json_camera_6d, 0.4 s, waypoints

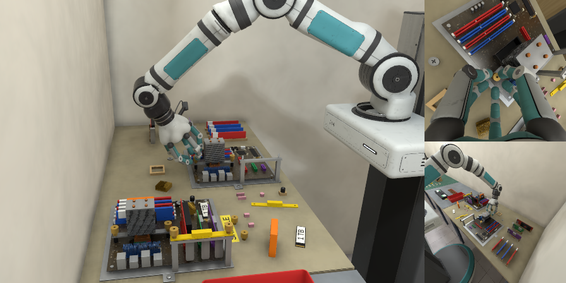R -63 42 1145, 46 70 54, 20 52 -83, 28, tips 0 -22 147, 21 -6 146, 13 18 147, -13 18 146, -21 -7 146. Base. Camera 1332, 1 -93 -38
{"arm": {"position": [-0.063, 0.042, 1.145], "rotation": [0.865, -0.492, -0.097, 0.200, 0.515, -0.833], "gripper": 0.028, "thumb": [0.000, -0.022, 0.147], "index": [0.021, -0.006, 0.146], "middle": [0.013, 0.018, 0.147], "ring": [-0.013, 0.018, 0.146], "little": [-0.021, -0.007, 0.146]}, "base": [0.000, 0.000, 0.000]}

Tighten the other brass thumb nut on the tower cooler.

{"arm": {"position": [-0.061, 0.046, 1.149], "rotation": [0.417, -0.712, 0.565, 0.779, -0.039, -0.625], "gripper": 0.028, "thumb": [0.000, -0.023, 0.147], "index": [0.021, -0.006, 0.146], "middle": [0.013, 0.018, 0.147], "ring": [-0.013, 0.018, 0.146], "little": [-0.020, -0.007, 0.146]}, "base": [0.000, 0.000, 0.000]}
